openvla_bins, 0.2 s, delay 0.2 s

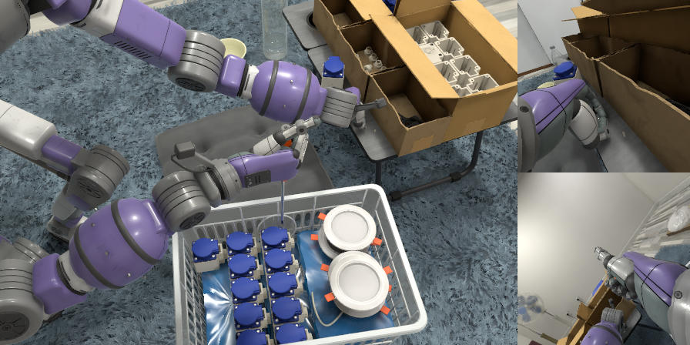R 54 -87 778, 37 -77 52, 93 28 -24, 0, tips 66 95 79, 22 43 69, 5 43 69, -12 40 67. L 249 -124 1173, 44 49 75, 6 82 -57, 0, tips 17 -38 106, 19 -50 107, 6 -44 70, -10 -41 63. Camera 1166, -4 -58 -82

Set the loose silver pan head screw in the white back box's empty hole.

128 128 128 128 128 128 0 128 128 128 128 128 128 128 128 128 128 128 128 128 128 128 128 128 128 0 128 128 128 128 128 128 128 128 128 128 128 128
